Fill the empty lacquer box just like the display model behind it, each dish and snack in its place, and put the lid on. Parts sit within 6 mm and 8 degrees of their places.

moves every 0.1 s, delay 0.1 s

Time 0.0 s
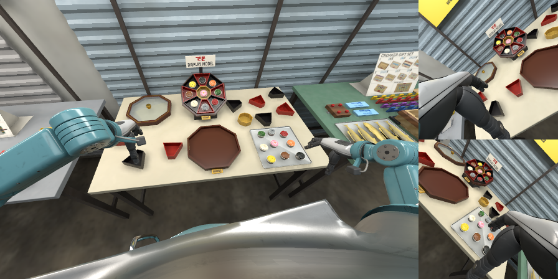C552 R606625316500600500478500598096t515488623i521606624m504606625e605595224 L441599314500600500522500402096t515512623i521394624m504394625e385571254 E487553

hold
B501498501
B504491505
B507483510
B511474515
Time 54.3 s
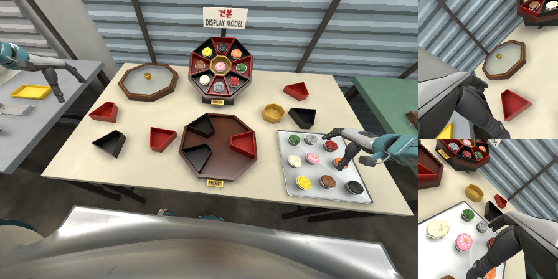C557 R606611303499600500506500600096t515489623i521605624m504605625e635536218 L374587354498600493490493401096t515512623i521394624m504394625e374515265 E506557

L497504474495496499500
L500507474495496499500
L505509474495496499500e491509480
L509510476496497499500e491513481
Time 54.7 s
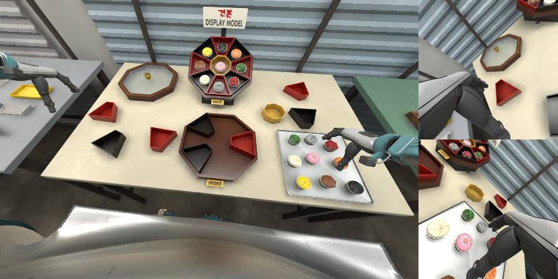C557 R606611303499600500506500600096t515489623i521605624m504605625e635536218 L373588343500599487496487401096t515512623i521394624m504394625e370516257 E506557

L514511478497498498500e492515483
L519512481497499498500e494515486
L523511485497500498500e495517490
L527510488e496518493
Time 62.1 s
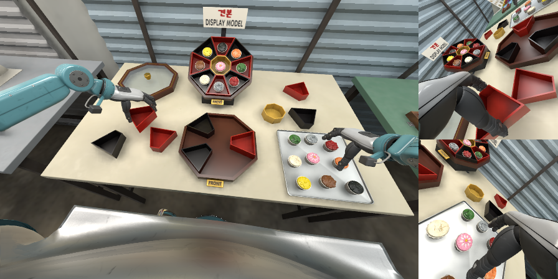C557 R606611303499600500506500600096t515489623i521605624m504605625e635536218 L435609344500600500418500443087t515504625i521402626m504401626e377554271 E506557

L546501483500519500500
L546501483499519500500
L546500482499519500500
L547501482500519499500
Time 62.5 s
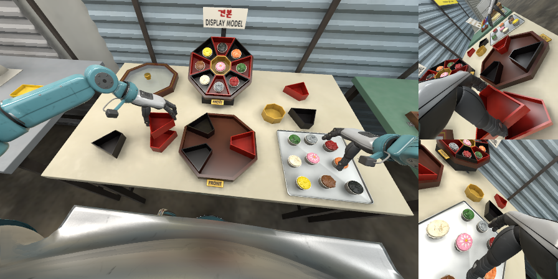C557 R606611303499600500506500600096t515489623i521605624m504605625e635536218 L453609338500600500406500466087t515504625i521402626m504401626e383558278 E506557

L547501482500519499500
L546501483500519500500
L543501484500518500500e527506521
L533500487500514500500
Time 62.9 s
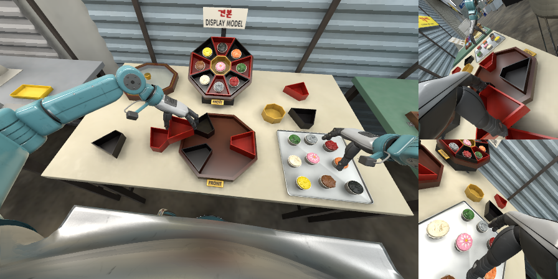C557 R606611303499600500506500600096t515489623i521605624m504605625e635536218 L473610330500600500400500494087t515504625i521402626m504401626e393563287 E506557

L522500491500509500500
L512500495500505499500
L506500497
L503500499500501500500
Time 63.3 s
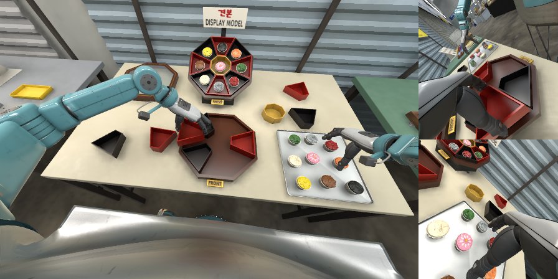C557 R606611303499600500506500600096t515489623i521605624m504605625e635536218 L484610326500600500400500510087t515504625i521402626m504401626e401564292 E506557

hold
L501500500
hold
hold
hold
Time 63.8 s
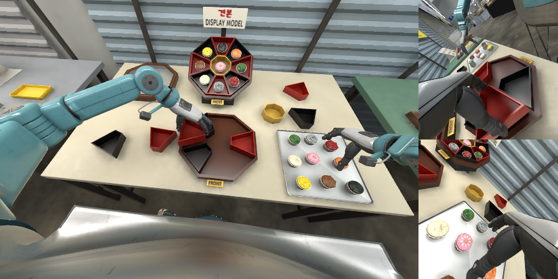C557 R606611303499600500506500600096t515489623i521605624m504605625e635536218 L485610325500600500401500510087t515504625i521402626m504401626e401564292 E506557

L500502499
L500505497501499500500
L500509498
L500511499
L502510500
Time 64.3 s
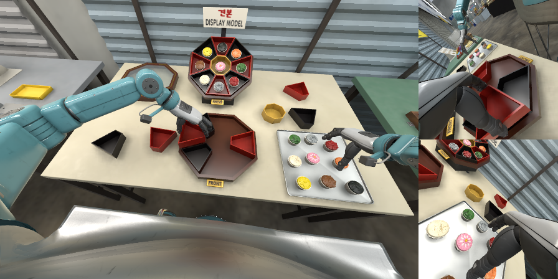C557 R606611303499600500506500600096t515489623i521605624m504605625e635536218 L485612325500600501400500510087t515504625i521402626m504401626e401565292 E506557

L504507500
L505504499
L504504499
L502507500
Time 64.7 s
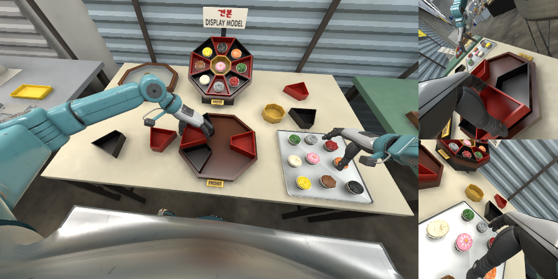C557 R606611303499600500506500600096t515489623i521605624m504605625e635536218 L486615324500600501400500510087t515504625i521402626m504401626e402567292 E506557

L500511500
L499512500
L499511500
L499508500
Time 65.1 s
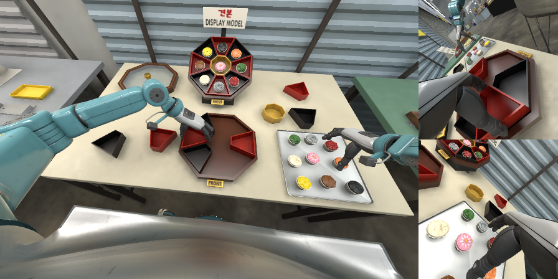C557 R606611303499600500506500600096t515489623i521605624m504605625e635536218 L487619324500600501400500510087t515504625i521402626m504401626e403568291 E506557

hold
L500501500
L500501500
Lt502468501i499522502
hold
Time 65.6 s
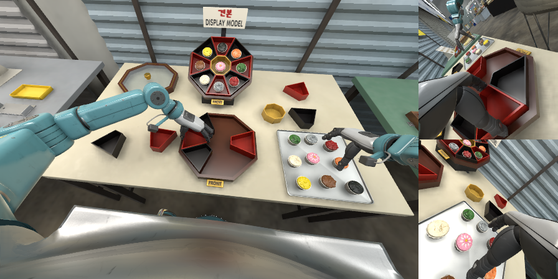C557 R606611303499600500506500600096t515489623i521605624m504605625e635536218 L486622324500600501400500510087t515504625i521402626m504401626e403569291 E506557

hold
Lt501484502i500511502m500505500
Lt500499500i501500500m500500501
Lt500501500i500499500m500499500
Lt500501500i500499500m500498500
Lt500501500i500499500
Lt500501500i500499500m500497500
Lt500504499i500497499m500496500
Lt500504499i500496499
hold
Li500499500
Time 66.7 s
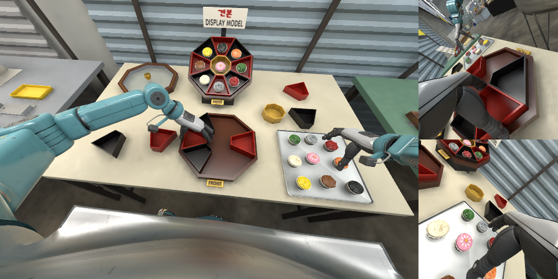C557 R606611303499600500506500600096t515489623i521605624m504605625e635536218 L486622324500600501400500510096t515510624i521395624m504396626e403569291 E506557

Li500501500
hold
hold
hold
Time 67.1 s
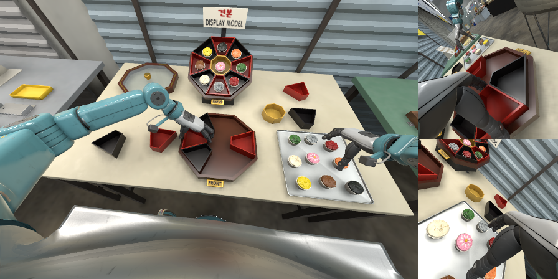C557 R606611303499600500506500600096t515489623i521605624m504605625e635536218 L486622324500600501400500510096t515512623i521395624m504395626e403569291 E506557

L500489500
L499478500500499500500
L494472500500497500500
L487472500500495500500
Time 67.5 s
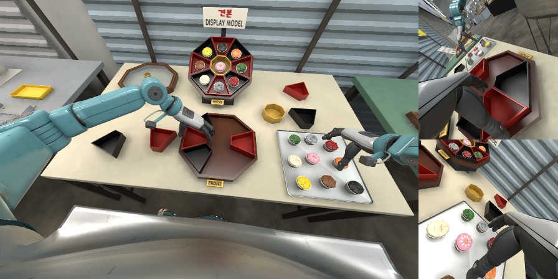C557 R606611303499600500506500600096t515489623i521605624m504605625e635536218 L486616324500600501400500508096t515512623i521395624m504395626e402568291 E506557

L474482500500490500500t500501500i500499500m500498499
L461495500499485500500e465487477
L455502499499482500500m500499500
L455504499500482500500
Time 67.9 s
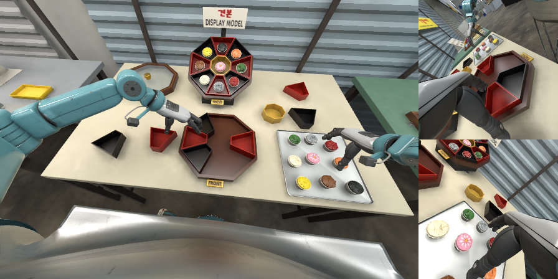C557 R606611303499600500506500600096t515489623i521605624m504605625e635536218 L473610324500600501400500491096t515513623i521394624m504394625e392562286 E506557

L456504499500482500500
L456504499499482500500
L456503500499482500500
L455503500500482500500
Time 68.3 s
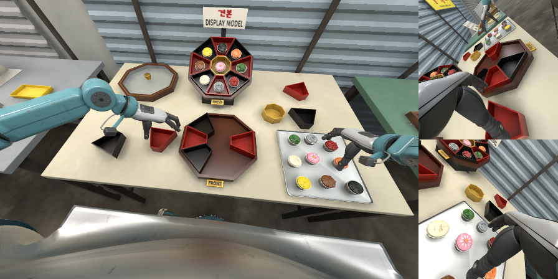C557 R606611303499600500506500600096t515489623i521605624m504605625e635536218 L454611324500600500407500464096t515513623i521394624m504394626e378557272 E506557

L455503499500482500500
L455503499500482500500
L456504500500482500500
L456504500500482500500
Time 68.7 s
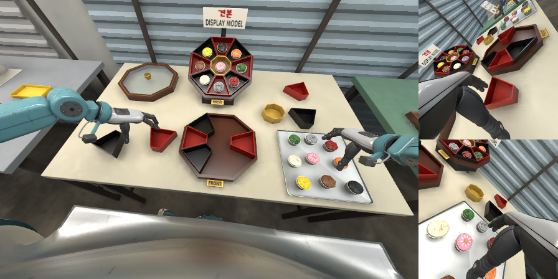C557 R606611303499600500506500600096t515489623i521605624m504605625e635536218 L434613324500600500420501440096t515513623i521394624m504394626e370548259 E506557

L455504499500482500500
L455503499499482500500
L456503499499483501500
L459503500500484501500
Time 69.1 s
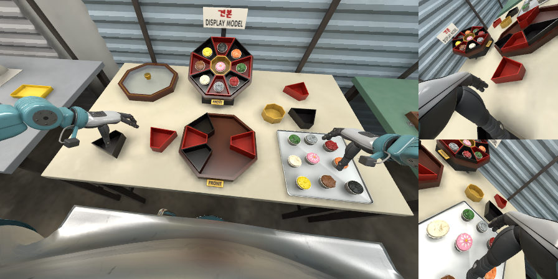C557 R606611303499600500506500600096t515489623i521605624m504605625e635536218 L417614324501600500436500423096t515513623i521394624m504394626e366539249 E506557

L468503500500487500500
L478502500500491500500
L488501500500495500500
L494500500
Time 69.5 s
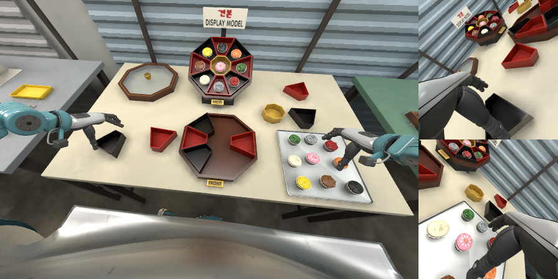C557 R606611303499600500506500600096t515489623i521605624m504605625e635536218 L403615324501600500453500412096t515513623i521394624m504394626e365534245 E506557

L497500500
hold
L500500500500499500500
hold
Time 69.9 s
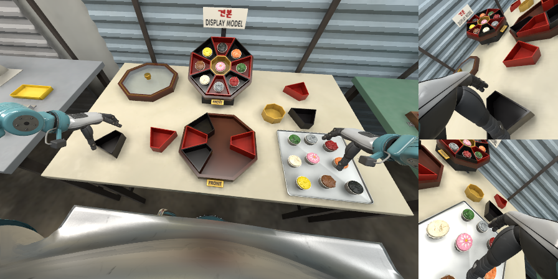C557 R606611303499600500506500600096t515489623i521605624m504605625e635536218 L402615324500600500454500411096t515513623i521394624m504394626e365534244 E506557

hold
L499507500
L498515500
L499519500
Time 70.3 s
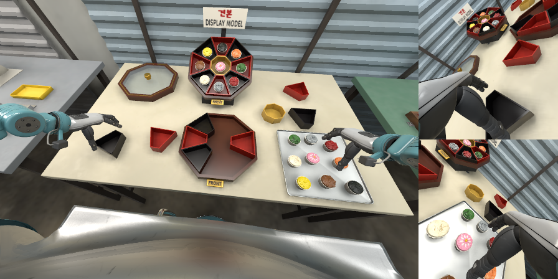C557 R606611303499600500506500600096t515489623i521605624m504605625e635536218 L401617324501600500455500411096t515513623i521394624m504394626e365534244 E506557

L499518499t500495502i500503501m500503500
L500513500t500490502i500508502m500508500
L500507500t500488501i500513501m500511500
L500503500t500490500i500513500m500511500
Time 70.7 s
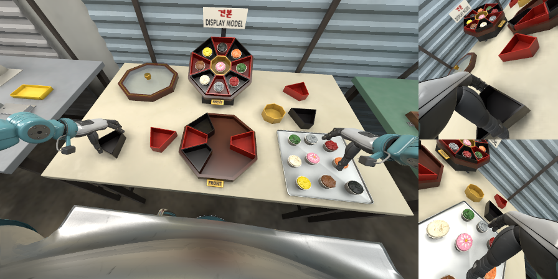C557 R606611303499600500506500600096t515489623i521605624m504605625e635536218 L401623324501600500455500411095t515507624i521398625m504397626e365537246 E506557

Lt500495501i500502501m501500500
L500501500500499500500t501482503i500507502m500502500
Lt501470502i499516503m500507500
L500501500t501467501i499520502m500510500
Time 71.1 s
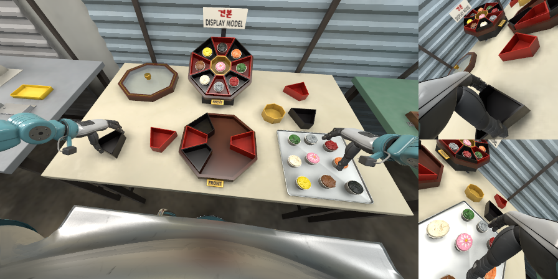C557 R606611303499600500506500600096t515489623i521605624m504605625e635536218 L401624324501600500455500411088t515504624i521401626m504401625e365538247 E506557

Lt502467500i499522502m500512500
L500499500
L500490500
L500478501
L502469500
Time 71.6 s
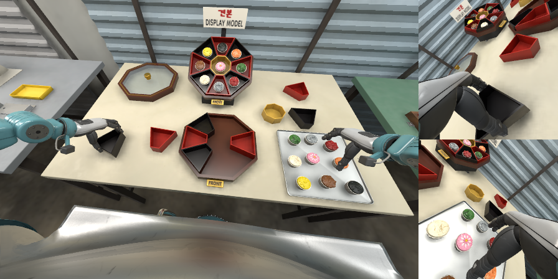C557 R606611303499600500506500600096t515489623i521605624m504605625e635536218 L401621323501600500455500410087t515503625i521401626m504401625e365537246 E506557

L507466500500499500500
L523474500500494500500
L539485499499489500500
L550493500500487500500
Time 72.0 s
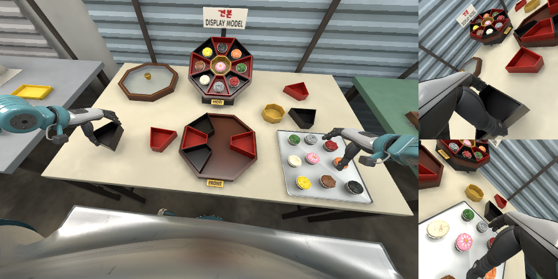C557 R606611303499600500506500600096t515489623i521605624m504605625e635536218 L408609323500600500461500408087t515503625i521401626m504401625e365532243 E506557

L554498501500486500500
L555501500500485500500
L555501499500484500500e516538541
L555500498501484500500e525541546
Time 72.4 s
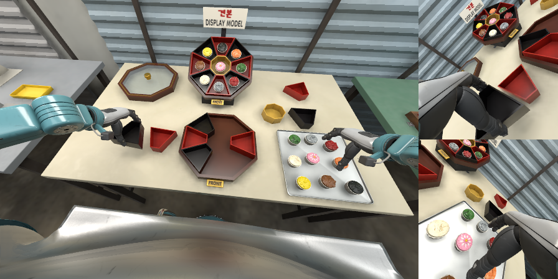C557 R606611303499600500506500600096t515489623i521605624m504605625e635536218 L431609323500600499481499402087t515503625i521401626m504401625e367544254 E506557

L555500496501485500500e534544548
L555501493500485500500e544545548
L555501493500485501500e553542547
L555501492500486501500e561537543
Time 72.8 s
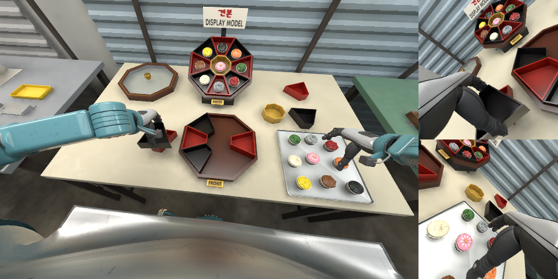C557 R606611303499600500506500600096t515489623i521605624m504605625e635536218 L455608321501600500504500400087t515503625i521401626m504401625e381562274 E506557

L553501491499486500500e565532535
L548501491499487500500e562523528
L544501491500489500500e553495533
L544501490500489500500e551464542
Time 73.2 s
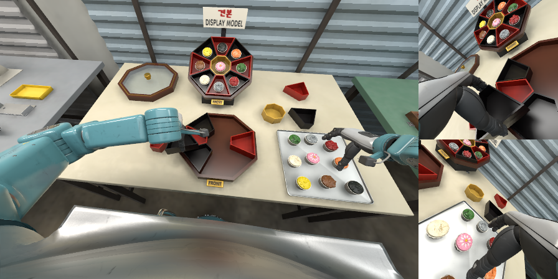C557 R606611303499600500506500600096t515489623i521605624m504605625e635536218 L477609317501600500524499403087t515503625i521401626m504401625e408576289 E506557

L547501490500488500500e560451542
L550501488500486500500e569457530
L552500486499485500500e572467516
L553499485499486500500e571476504
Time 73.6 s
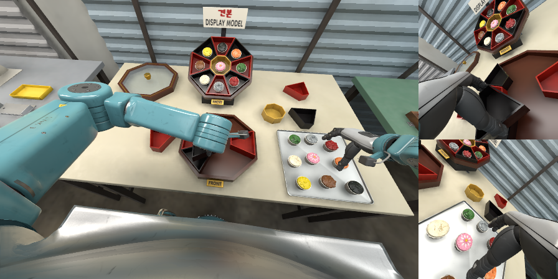C557 R606611303499600500506500600096t515489623i521605624m504605625e635536218 L497610312500600500542500409087t515503625i521401626m504401625e434560305 E506557

L552500484500486500500e567484495
L547500485500488499500e557490489
L535500488500491499500e541495489
L522500493500494499500e526499491
